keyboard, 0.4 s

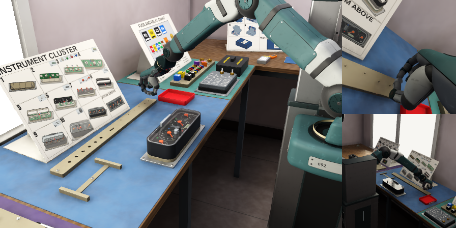R -95 473 1171, -5 100 5, -72 -7 69, 1, tips 18 34 106, 19 57 108, 6 44 68. Base. Camera 514, 0 43 90, 100 1 0

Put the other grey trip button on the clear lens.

> d22 r40 s63 q3 x1 middle 0 0 -3
